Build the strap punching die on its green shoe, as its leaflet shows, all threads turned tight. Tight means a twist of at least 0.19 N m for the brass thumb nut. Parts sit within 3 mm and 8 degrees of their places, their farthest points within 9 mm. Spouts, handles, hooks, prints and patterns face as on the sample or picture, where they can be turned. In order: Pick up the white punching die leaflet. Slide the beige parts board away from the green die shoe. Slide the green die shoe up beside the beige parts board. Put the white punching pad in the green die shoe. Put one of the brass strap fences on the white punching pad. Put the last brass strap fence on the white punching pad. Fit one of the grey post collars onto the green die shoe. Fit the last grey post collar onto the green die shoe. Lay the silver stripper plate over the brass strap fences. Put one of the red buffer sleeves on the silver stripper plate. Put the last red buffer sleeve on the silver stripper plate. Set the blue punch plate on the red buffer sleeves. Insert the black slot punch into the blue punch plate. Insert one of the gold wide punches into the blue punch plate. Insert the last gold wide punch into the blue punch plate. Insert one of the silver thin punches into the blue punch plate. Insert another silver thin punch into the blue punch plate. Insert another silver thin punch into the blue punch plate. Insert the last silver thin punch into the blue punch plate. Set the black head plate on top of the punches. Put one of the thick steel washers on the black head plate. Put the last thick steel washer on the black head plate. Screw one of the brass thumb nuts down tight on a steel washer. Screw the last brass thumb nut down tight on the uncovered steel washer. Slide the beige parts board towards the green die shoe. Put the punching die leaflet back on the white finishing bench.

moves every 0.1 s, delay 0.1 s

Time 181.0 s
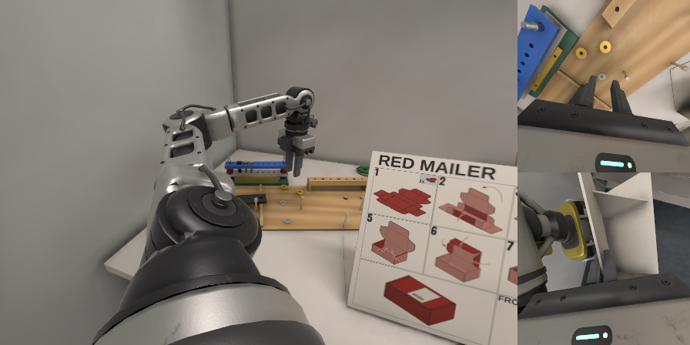C529 R558559215445582519583550526002e577504134 L530573380500600501555501417027e464530350 E574529

L537507464497481503500
L537507464497482502500
L537507464497482502500
L535507466497482502500
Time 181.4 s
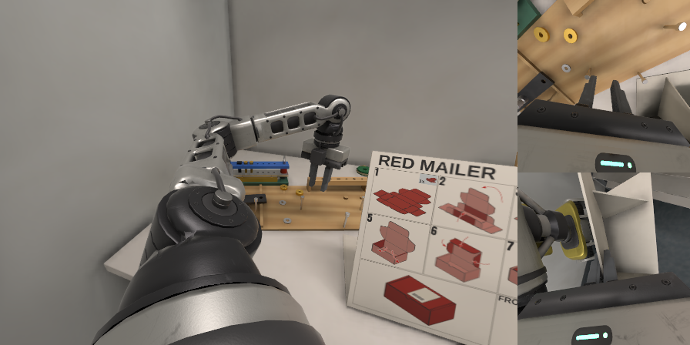C529 R558559215445582519583550526002e577504134 L546576365497600496576500434027e477536353 E574529

L531507470497482502500
L525507475497483502500
L519510481498490501500
L514512486
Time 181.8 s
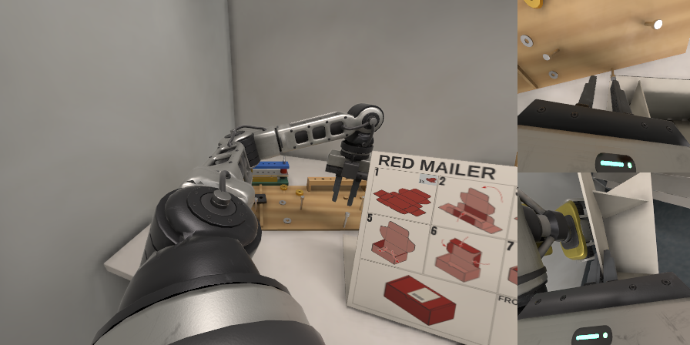C529 R558559215445582519583550526002e577504134 L559579353495599491589500455027e490542354 E574529

L508508492500499500500
hold
hold
hold
hold
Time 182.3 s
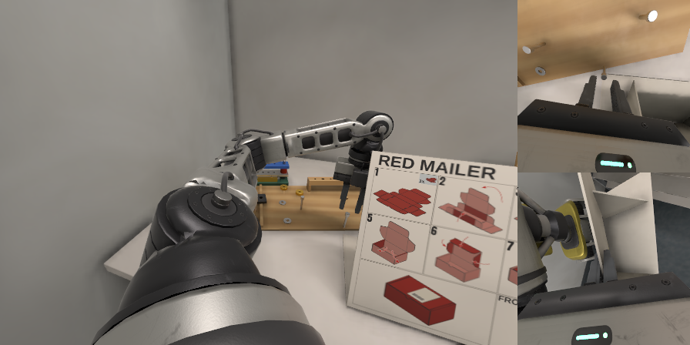C529 R558559215445582519583550526002e577504134 L562582350495599491590500456027e494544354 E574529

L500506501
L500512501
L500513501
L500510500
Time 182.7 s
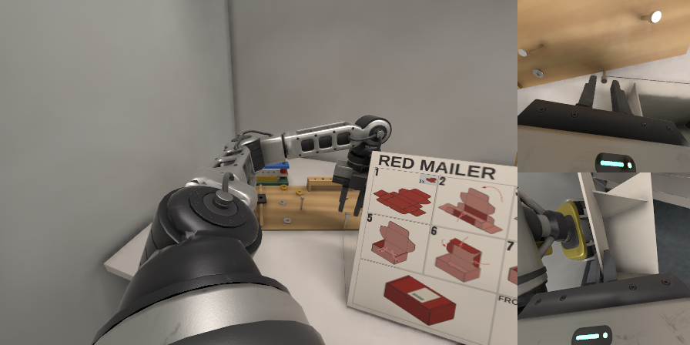C529 R558559215445582519583550526002e577504134 L562585350495599491590500456027e494545354 E574529

L500506500
hold
hold
L500500500500501500473
hold
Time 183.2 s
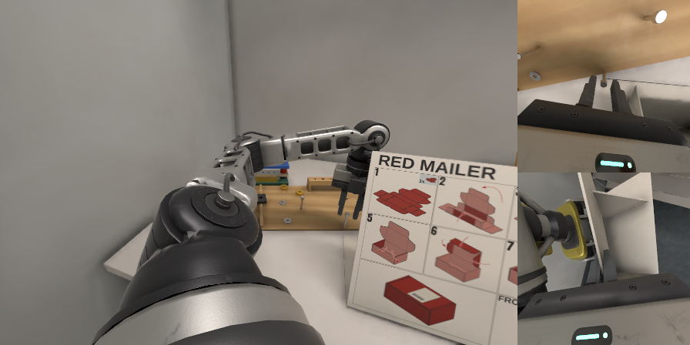C529 R558559215445582519583550526002e577504134 L562587351495599491590500456027e493545354 E574529

hold
hold
hold
hold
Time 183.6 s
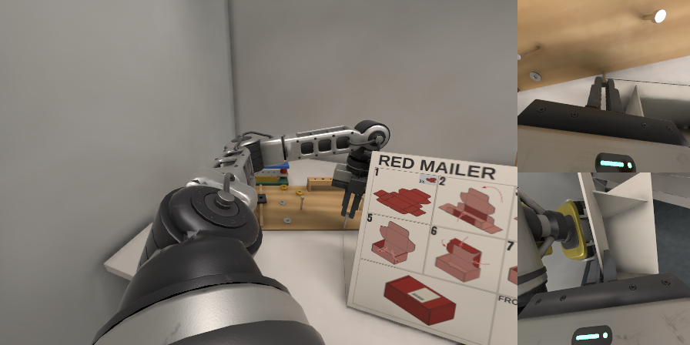C529 R558559215445582519583550526002e577504134 L562587351495599491590500456010e493545354 E574529

L494491506
L488482513500501500500
L482481519499507499500
L477486524499514500500
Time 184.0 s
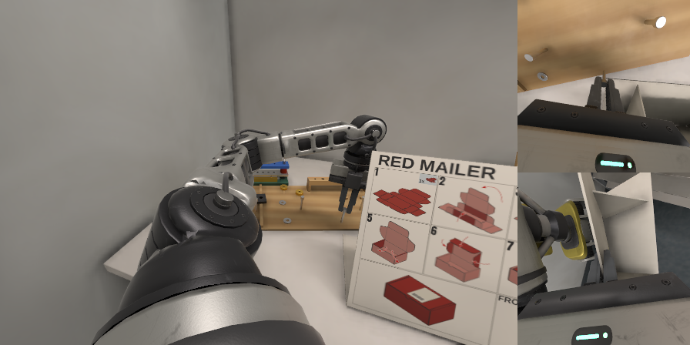C529 R558559215445582519583550526002e577504134 L559583353495599491589500455010e491544354 E574529

L471488530500517500500
L467488534500517500500
L465488536500517500500
L465489537501518500500
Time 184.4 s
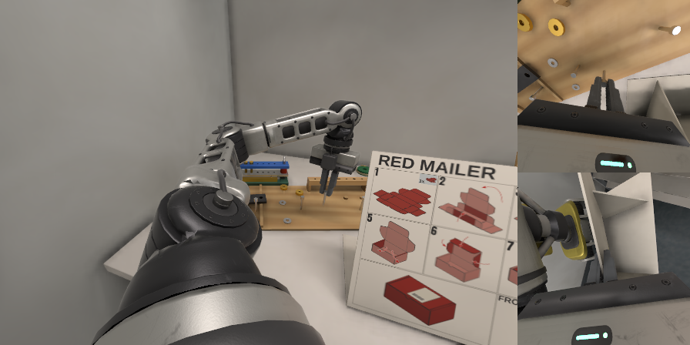C529 R558559215445582519583550526002e577504134 L547578365494599491577499436010e482539354 E574529

L465489538501518500500
L464488538500517501500
L465488538500517500500
L465489537501518500500
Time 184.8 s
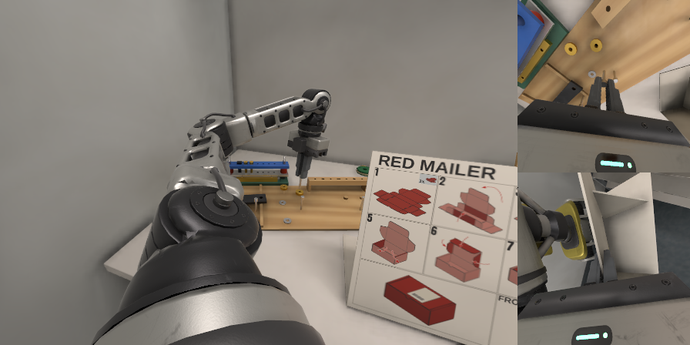C529 R558559215445582519583550526002e577504134 L532573381492599493558499419010e474535353 E574529

L465489537501518500500
L465488538500518500500
L465489537500518500500
L466490536501518501500
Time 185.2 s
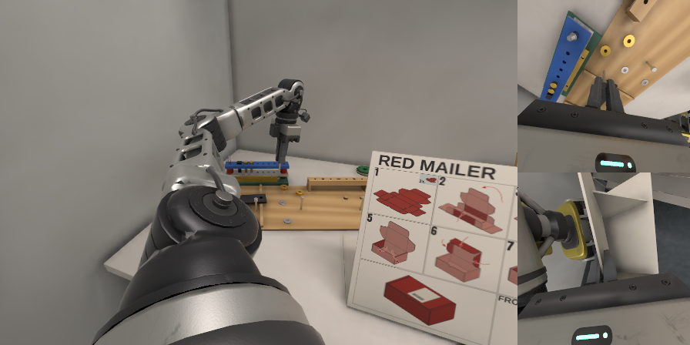C529 R558559215445582519583550526002e577504134 L516568397491599496536499407010e471533352 E574529

L470491532501518501500
L476494527500517500500
L482500521500511500500
L487505515
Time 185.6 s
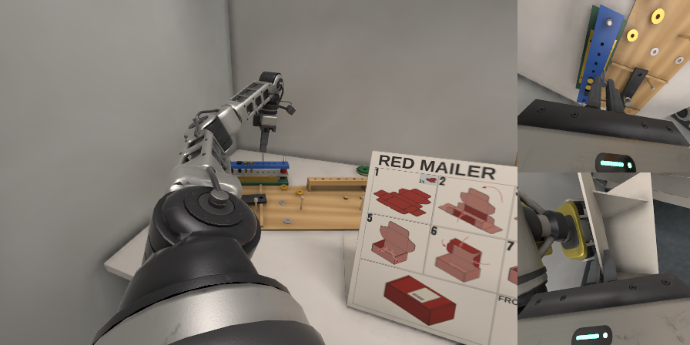C529 R558559215445582519583550526002e577504134 L503564410490600498511499401010e474534353 E574529

L493504508
hold
hold
hold
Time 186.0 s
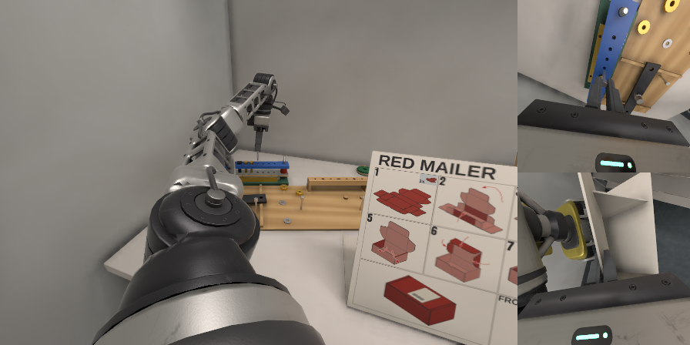C529 R558559215445582519583550526002e577504134 L499565414490599499507499400010e476534353 E574529

L501506501501500501500
L501511501501499501500
L500511500
L500509500
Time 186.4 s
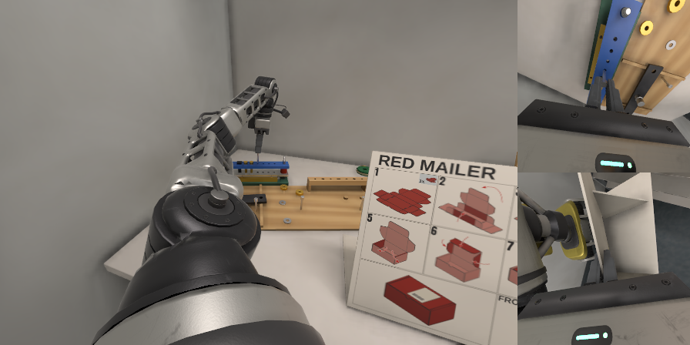C529 R558559215445582519583550526002e577504134 L500568415489599500508500400010e475534353 E574529

L500511500
L500515500
L500517500
L500517500
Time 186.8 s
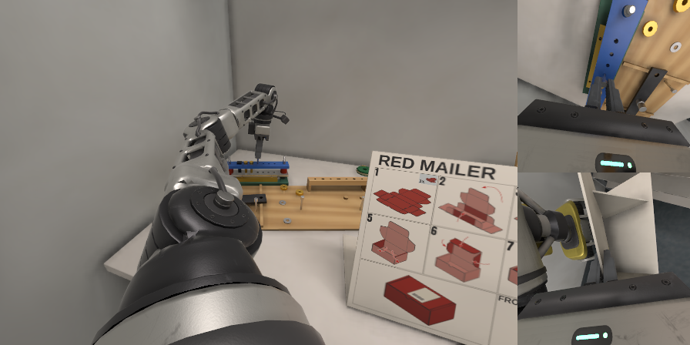C529 R558559215445582519583550526002e577504134 L500573415489599499508500400010e473534353 E574529

L500514500
L500511500
L500506500
hold
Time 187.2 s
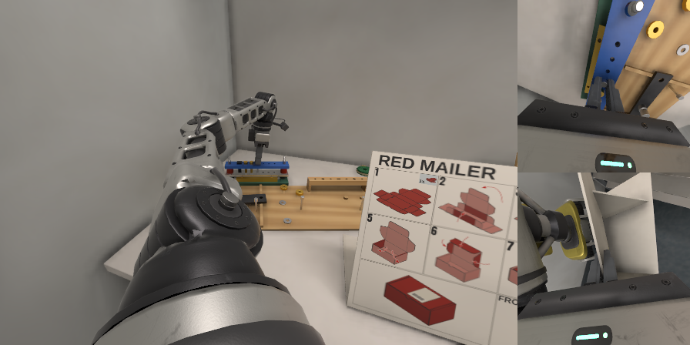C529 R558559215445582519583550526002e577504134 L499579415489599499508500400010e471534352 E574529

hold
L500500500500500500514
hold
hold
hold
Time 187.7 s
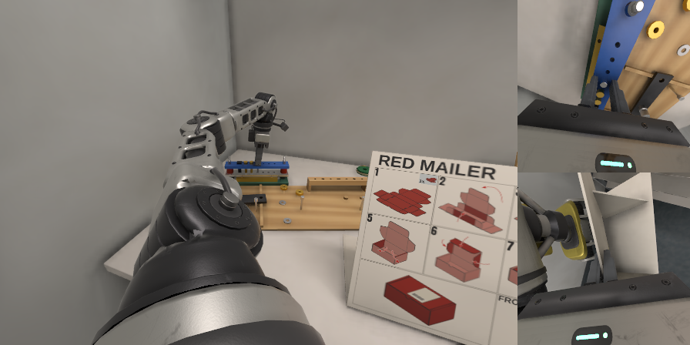C529 R558559215445582519583550526002e577504134 L500580414489599500508500400024e471534352 E574529

hold
hold
L500486499
L500473495
L500473479500501498500e478490494
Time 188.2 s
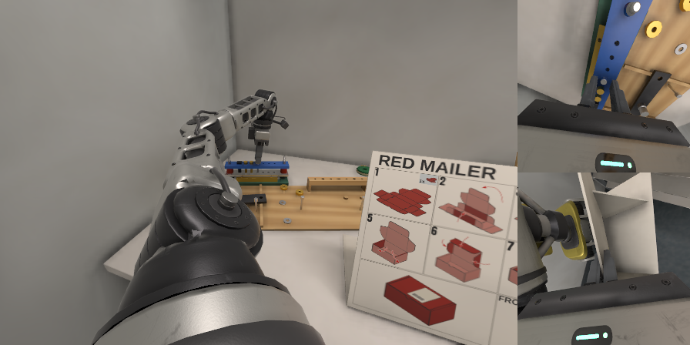C529 R558559215445582519583550526002e577504134 L500576414489599500508500400024e471534352 E574529

L499483462500502497504e458484486
L498498451500502497500e451480479
L499509447500502497500e454481476
L499514446499502497500e461485476
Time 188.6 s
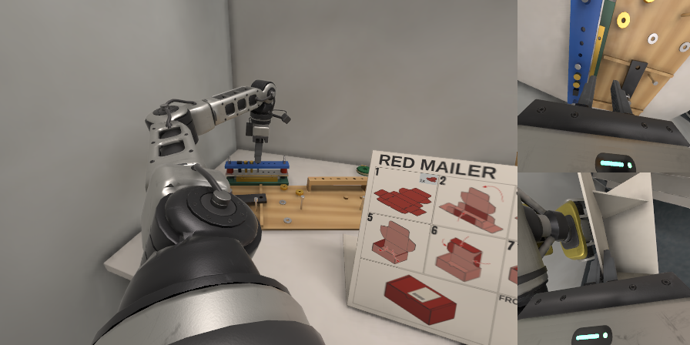C529 R558559215445582519583550526002e577504134 L500570398492600501505502400028e457527347 E574529

L499516446498502496500e466489476
L499517447498502495500e469493476
L500517450499502495500e473495477
L500517461e483497484
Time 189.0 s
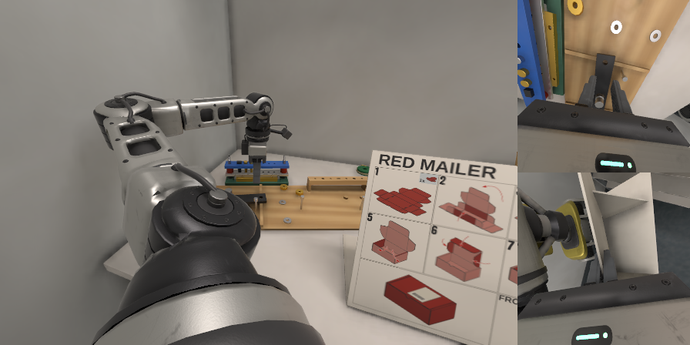C529 R558559215445582519583550526002e577504134 L499577376498600501502501400028e442522336 E574529

L500516475499501499500
L500510488
hold
hold
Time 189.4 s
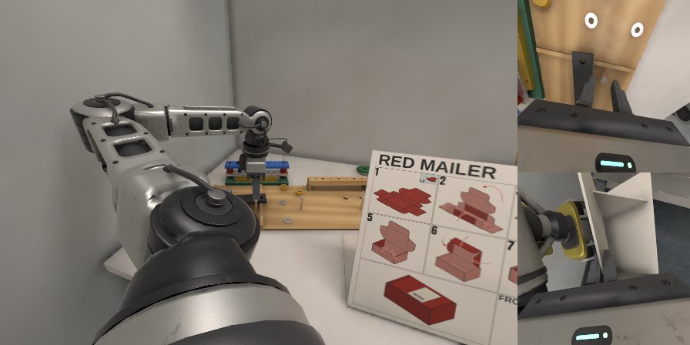C529 R558559215445582519583550526002e577504134 L500582366500600501501501400028e437521331 E574529

hold
L499506500
L498511500
L498512500
L500510500
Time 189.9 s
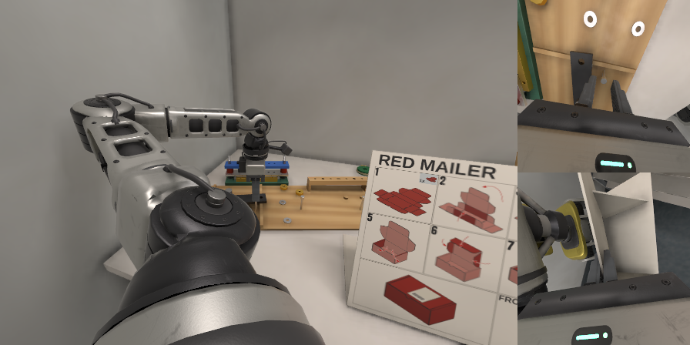C529 R558559215445582519583550526002e577504134 L499584366500600500501500400028e437521331 E574529

L500506500
hold
hold
L500500500500500500472
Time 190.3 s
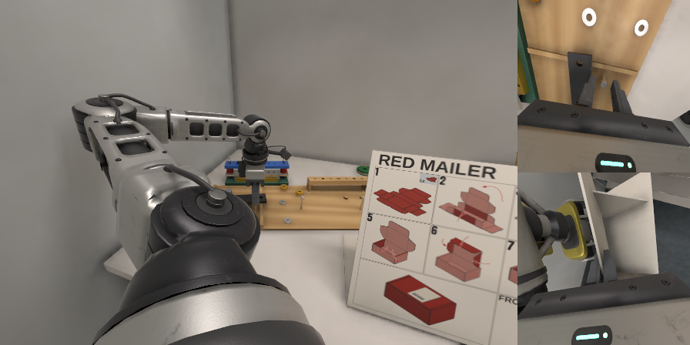C529 R558559215445582519583550526002e577504134 L499587366500600500501500400028e437521331 E574529

hold
hold
hold
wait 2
L501486503
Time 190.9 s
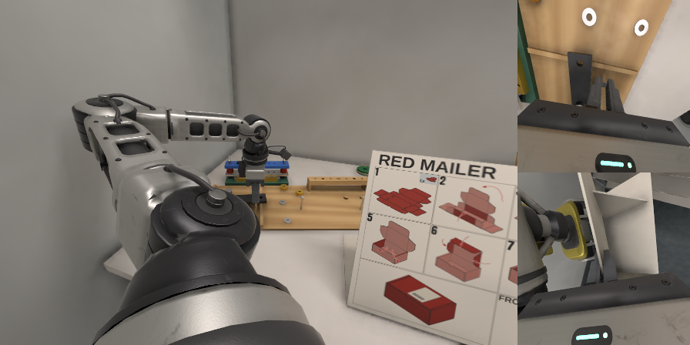C529 R558559215445582519583550526002e577504134 L499587366500600500501500400010e437521331 E574529

L501472508
L502468520
L504471533e515506515
L506476544
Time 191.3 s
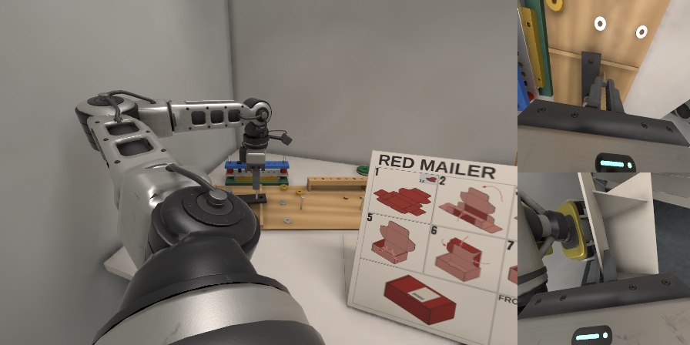C529 R558559215445582519583550526002e577504134 L500576373500600500501500400010e438521332 E574529

L507481549
L507484552
L507485553
L507486553
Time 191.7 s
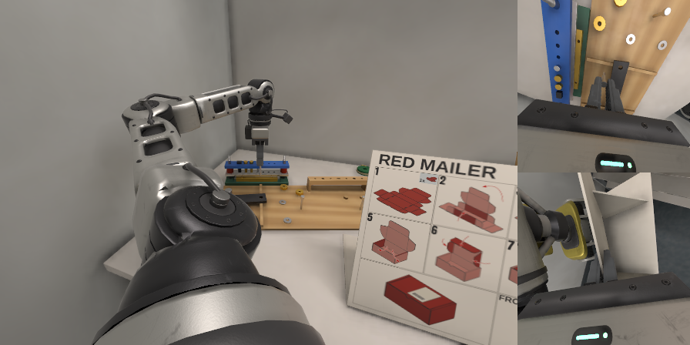C529 R558559215445582519583550526002e577504134 L502568393500600499501499400010e450524342 E574529

L507488550501499500500
L505496540
L503504527
L501504515
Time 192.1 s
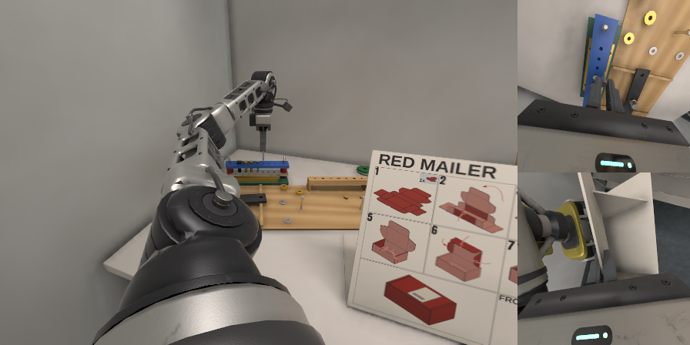C529 R558559215445582519583550526002e577504134 L504564412501600499502499400010e470532352 E574529

hold
hold
hold
L500506501
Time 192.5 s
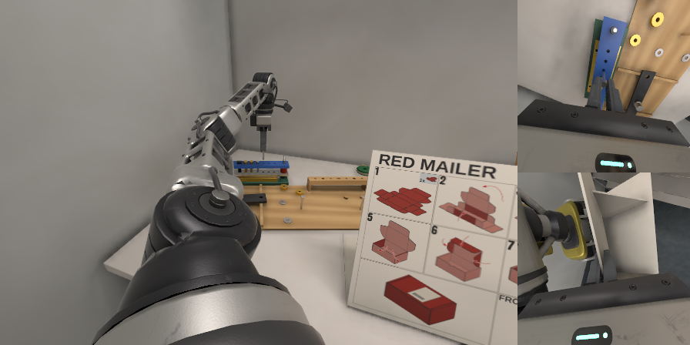C529 R558559215445582519583550526002e577504134 L505565414500600500502500400010e475534353 E574529

L500512501500500501500
L500512501
L500509500
L499510500
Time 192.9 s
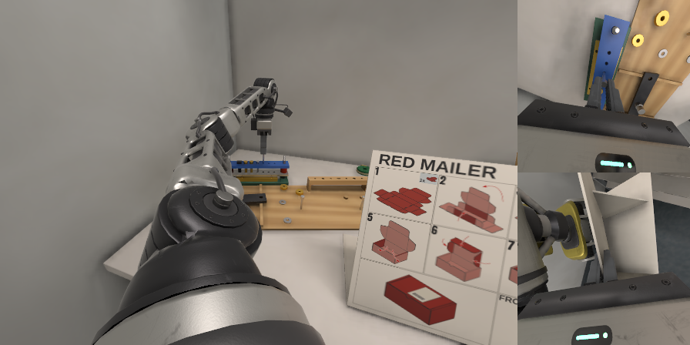C529 R558559215445582519583550526002e577504134 L505569415499600500502500400010e474534353 E574529

L500514500
L500517500
L499517500
L499515500
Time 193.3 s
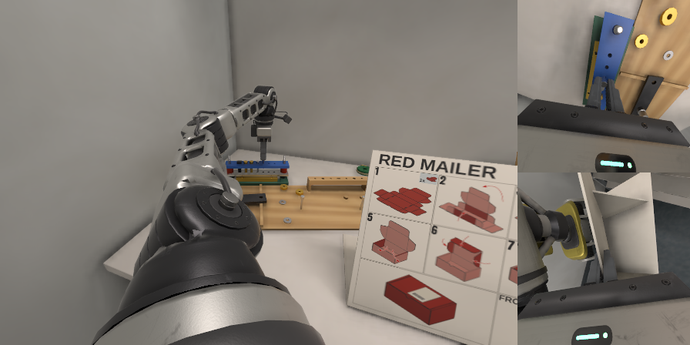C529 R558559215445582519583550526002e577504134 L505576415499600500502500400010e472534352 E574529

L500511500
L500505500
hold
L500500500
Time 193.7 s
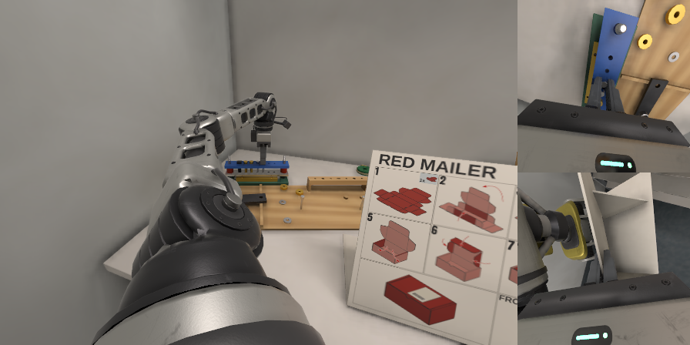C529 R558559215445582519583550526002e577504134 L505579415499600500502500400010e470533352 E574529

hold
L500500500500500500514
hold
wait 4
L500487500
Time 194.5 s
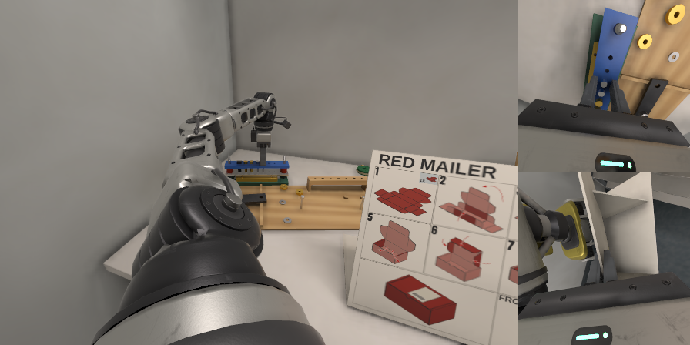C529 R558559215445582519583550526002e577504134 L505579415499600500502500400024e470533352 E574529

L502475497
L510474484
L519481471500500500504
L523493463
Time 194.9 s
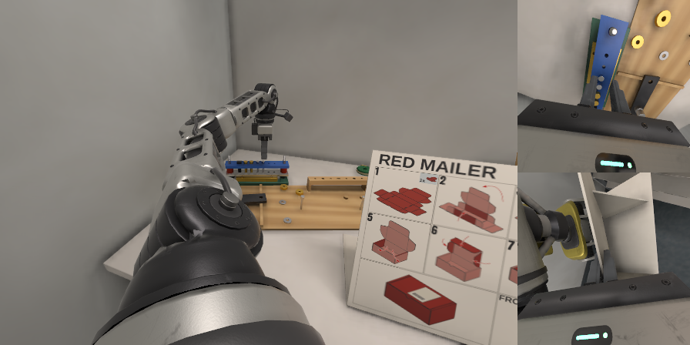C529 R558559215445582519583550526002e577504134 L507571412500600500502500400024e470533352 E574529

L526504459
L526510458e486495495
L526512458
L527512458
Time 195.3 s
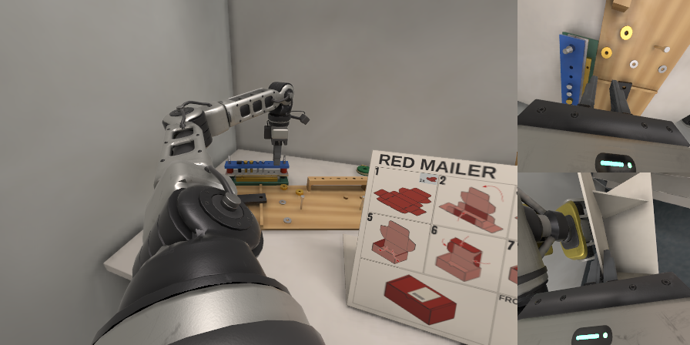C529 R558559215445582519583550526002e577504134 L517571396499600501502501400024e463529350 E574529

L526513458499501500500
L526513459
L524514461
L518514471
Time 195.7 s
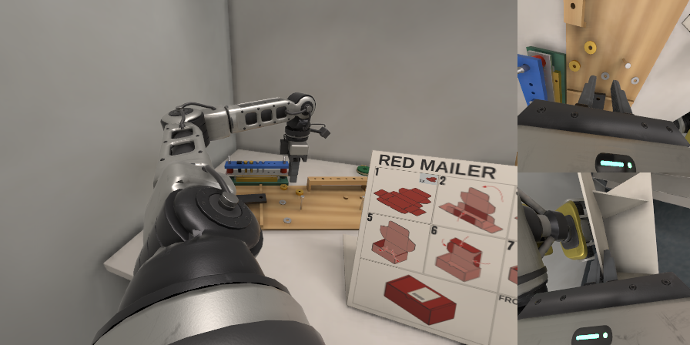C529 R558559215445582519583550526002e577504134 L529577378499600500501500400028e463529350 E574529

L511514482
L505509492
hold
hold
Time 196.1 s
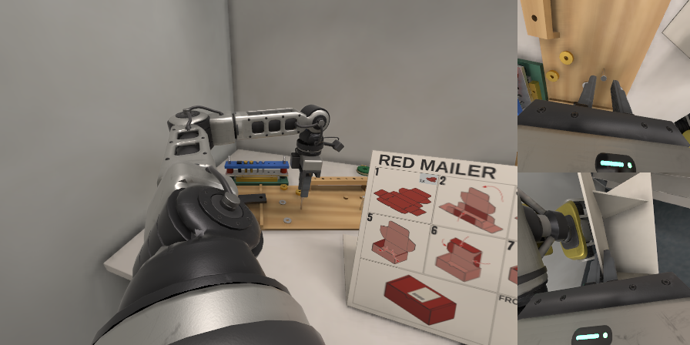C529 R558559215445582519583550526002e577504134 L534582369499600500501500400028e465530350 E574529

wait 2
L500505501500500499500
L501511501
L500512500
L500510500
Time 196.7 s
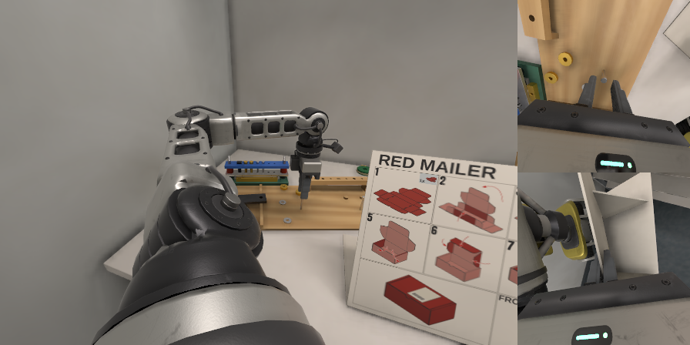C529 R558559215445582519583550526002e577504134 L535584369500600500501500400028e465530350 E574529

L500506500
hold
hold
L500500500500500500472
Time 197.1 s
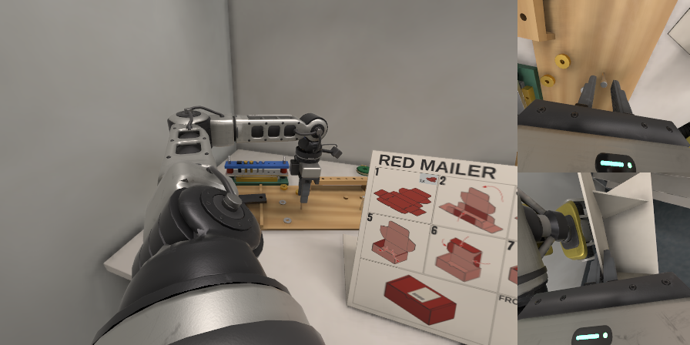C529 R558559215445582519583550526002e577504134 L535587369500600500501500400028e465530350 E574529

hold
hold
hold
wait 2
L496489507
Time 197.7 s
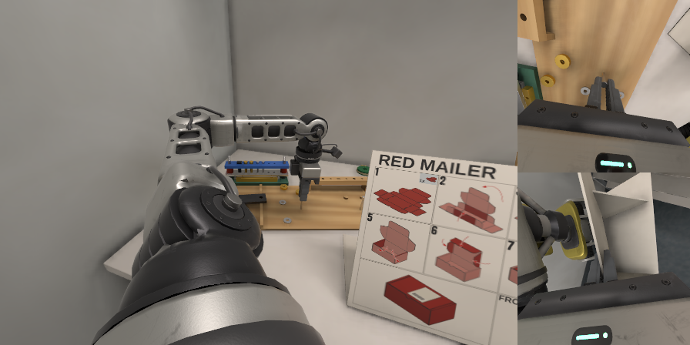C529 R558559215445582519583550526002e577504134 L535587369500600500501500400010e465530350 E574529

L491478516
L485474528
L481476538
L478478543
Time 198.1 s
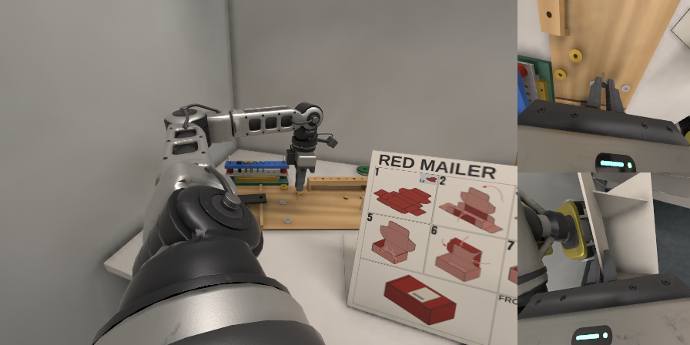C529 R558559215445582519583550526002e577504134 L531580376500600500501500400010e464529350 E574529

L477480545
L477481545
L477481545501500500500
L477481545
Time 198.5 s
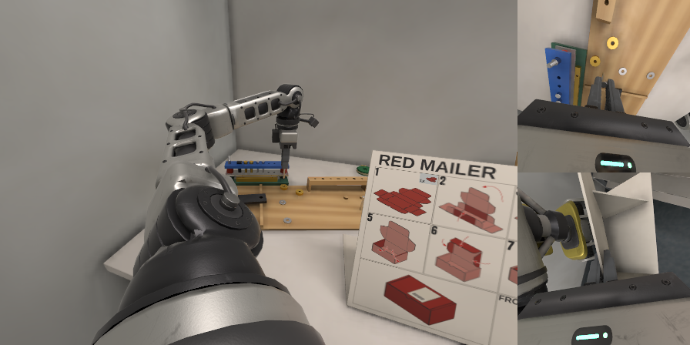C529 R558559215445582519583550526002e577504134 L522572392500600499501499400010e466530351 E574529

L478483543501499500500
L483493534
L488501523
L494502512
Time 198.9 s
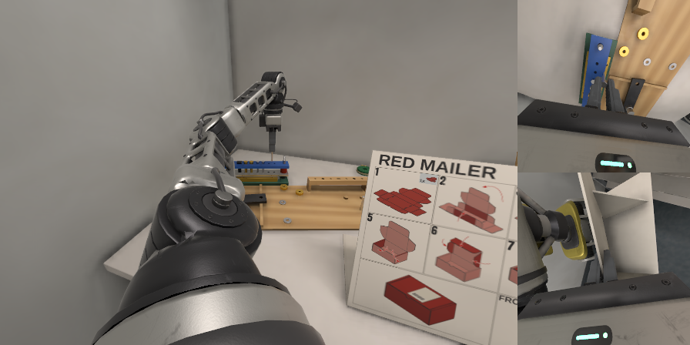C529 R558559215445582519583550526002e577504134 L512565411501600499502499400010e477535353 E574529

hold
hold
hold
L500506501499500501500
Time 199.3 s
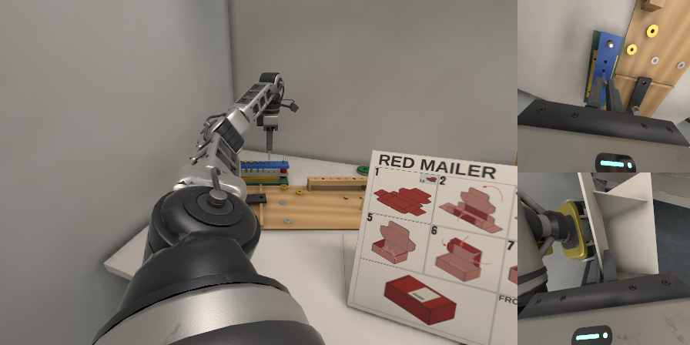C529 R558559215445582519583550526002e577504134 L510565414501600500502500400010e480536354 E574529

L500511501
L500511501500500501500
L499509500
L500511500
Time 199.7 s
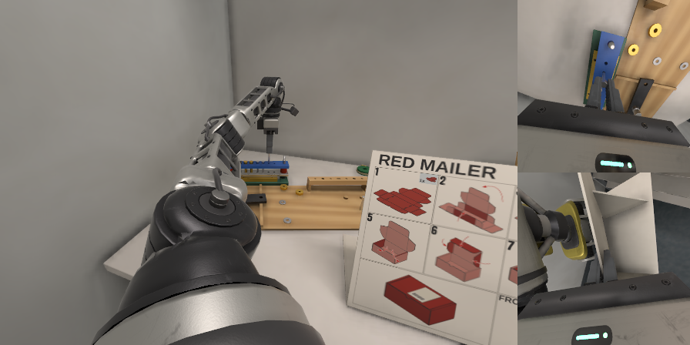C529 R558559215445582519583550526002e577504134 L510569415499600499502499400010e480536354 E574529

L500515500
L500517500
L500517500
L500514500
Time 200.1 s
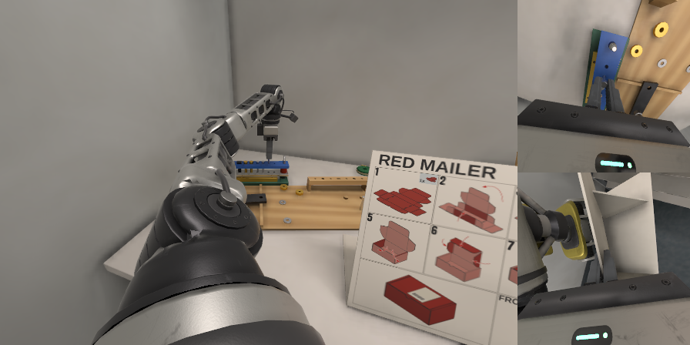C529 R558559215445582519583550526002e577504134 L510575415499600500502500400010e477537353 E574529

L500510500
L500505500
L500502500
hold
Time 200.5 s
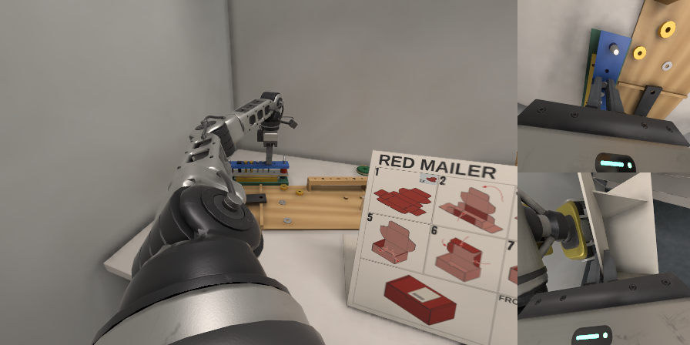C529 R558559215445582519583550526002e577504134 L510579415499600500502500400010e475536353 E574529

hold
L500500500500500500514
hold
hold
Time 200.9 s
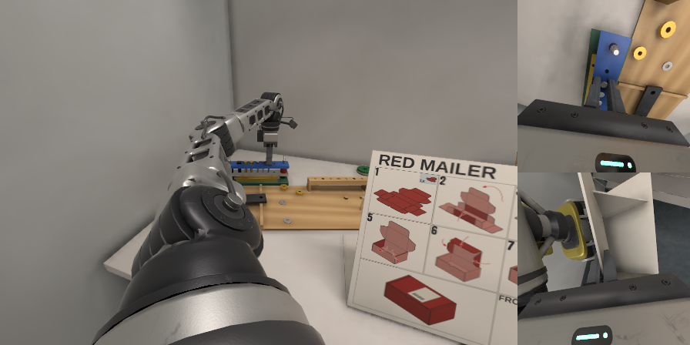C529 R558559215445582519583550526002e577504134 L510579415499600500502500400024e475536353 E574529

hold
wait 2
L501485499
L504471497
L517468488
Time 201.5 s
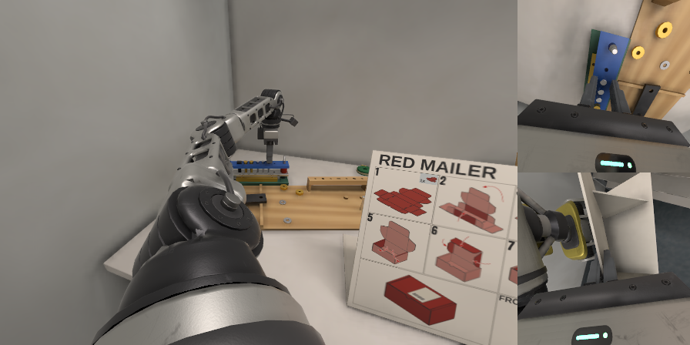C529 R558559215445582519583550526002e577504134 L511575414499600500502500400024e476537353 E574529

L532475479500500500504
L541486473
L545496470e512503502
L545502469
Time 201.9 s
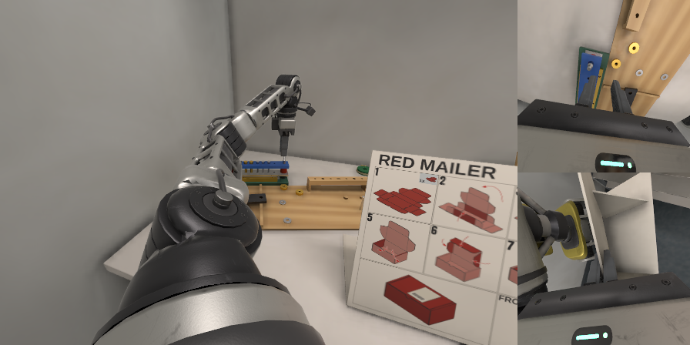C529 R558559215445582519583550526002e577504134 L525566405499600500502500400028e481538354 E574529

L545504470
L545506470
L546508470
L546510469e525506498
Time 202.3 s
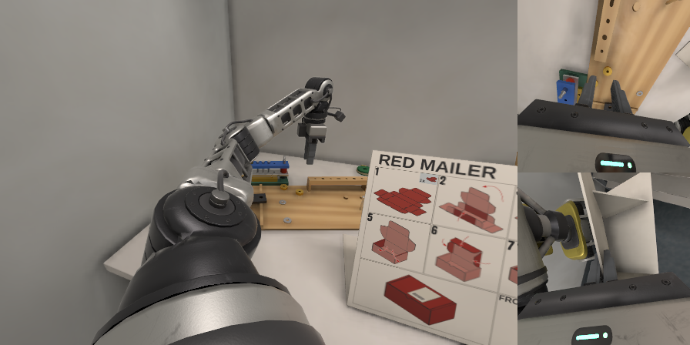C529 R558559215445582519583550526002e577504134 L544568393499600500502500400028e489540354 E574529

L545511470e524503497
L544512470e527500497
L544513470500501500500e530505494
L544515471e532509491
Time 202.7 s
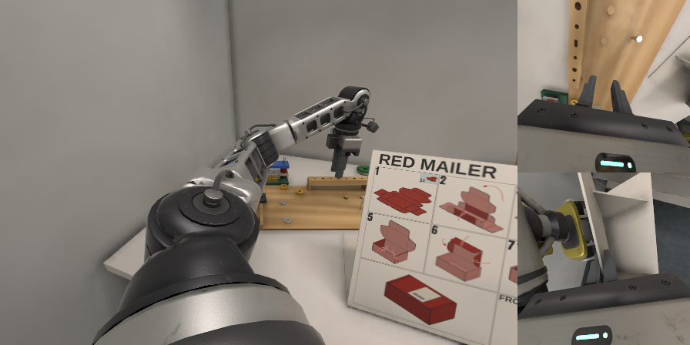C529 R558559215445582519583550526002e577504134 L562572381499600500502500400028e500542353 E574529

L541517473e531509490
L531518479
L520516487
L509510494499500499500
